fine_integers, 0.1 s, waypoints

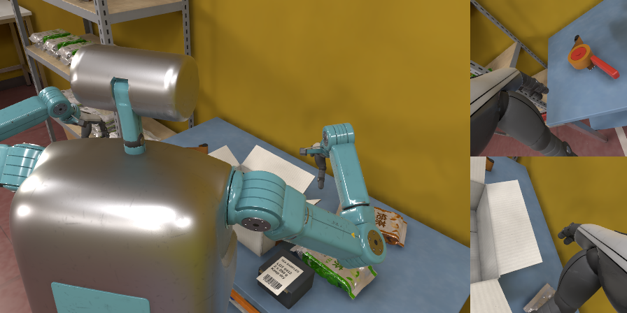R 488 -373 1002, 0 0 -100, 99 13 0, 96, tips 15 -36 106, 21 130 107, 4 130 108. L 478 353 1018, 0 0 -100, -99 17 0, 96, tips 15 12 123, 21 -106 124, 4 -106 125. Base. Camera -503 -287 1707, 82 14 -56, 18 -98 2
48772,-37302,100199,20696,23634,42,9600,1485,-3609,10586,2115,12964,10690,390,12998,10814,47827,35254,101799,-20239,23996,-63,9600,1519,1196,12311,2119,-10563,12425,409,-10617,12530,0,0,0

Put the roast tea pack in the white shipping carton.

50508,-43889,95899,22102,22368,48,9600,1475,-3630,10564,2107,12968,10683,395,13001,10806,47831,35220,101801,-20239,23995,-53,9600,1514,1192,12312,2123,-10561,12426,409,-10614,12531,13,5,2
